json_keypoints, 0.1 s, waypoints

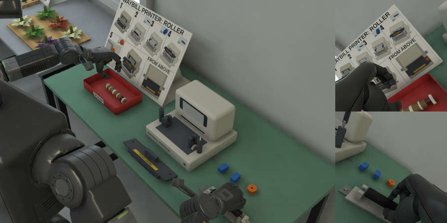R 395 -357 36, 33 2 -95, 92 -24 31, 7, tips 15 31 124, 15 62 125, 6 45 63, -10 42 56, -22 41 51. L 608 267 122, 29 -8 -95, -92 24 -30, 35, tips 15 -22 125, 23 -71 125, 6 -71 125, -10 -40 66, -22 -39 60. Base. Camera -303 -647 1052, 61 44 -66, 58 -81 -1
{"right": {"points": [355.5, -359.8, 149.2, 382.1, -353.8, 31.5, 407.2, -360.3, 40.0], "thumb": [15.0, 31.1, 123.7], "index": [15.3, 62.0, 125.0], "middle": [6.3, 44.7, 62.8], "ring": [-10.1, 42.2, 56.0], "little": [-21.7, 41.5, 51.1]}, "left": {"points": [572.8, 276.2, 236.2, 582.8, 273.2, 113.5, 633.2, 259.8, 130.2], "thumb": [15.3, -21.6, 124.7], "index": [23.3, -71.4, 125.4], "middle": [6.4, -71.1, 125.2], "ring": [-10.0, -40.2, 65.7], "little": [-21.7, -38.9, 59.7]}, "base": [0.0, 0.0, 0.000]}

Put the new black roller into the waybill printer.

{"right": {"points": [355.9, -360.6, 154.4, 385.4, -354.7, 37.8, 403.8, -359.5, 44.0], "thumb": [16.9, 50.5, 117.1], "index": [18.5, 42.1, 117.4], "middle": [6.2, 44.2, 63.0], "ring": [-10.1, 43.1, 55.5], "little": [-21.0, 40.6, 51.7]}, "left": {"points": [571.8, 275.9, 236.1, 582.8, 273.5, 113.5, 632.7, 260.1, 130.4], "thumb": [15.2, -21.8, 124.7], "index": [23.3, -72.2, 125.4], "middle": [6.4, -71.0, 125.2], "ring": [-10.0, -40.6, 65.3], "little": [-21.4, -38.8, 59.8]}, "base": [0.3, 0.2, 0.001]}
